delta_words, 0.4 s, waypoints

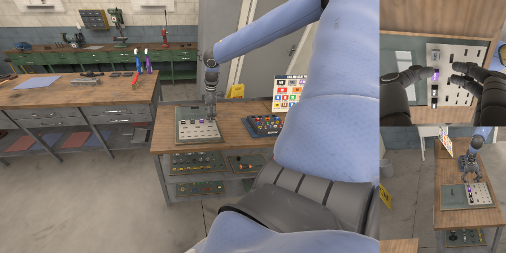R 122 521 715, 2 100 -5, 8 -5 -100, 34, tips 0 -29 159, 15 28 160, -15 27 160. Base. Head -37 40. Camera 611, 0 65 76, 100 0 0

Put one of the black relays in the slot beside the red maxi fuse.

R left 158 down 12 away 3 tipaway 1 tipleft 1 open 1t500499500i500500500m500500500 B500500500 E501500
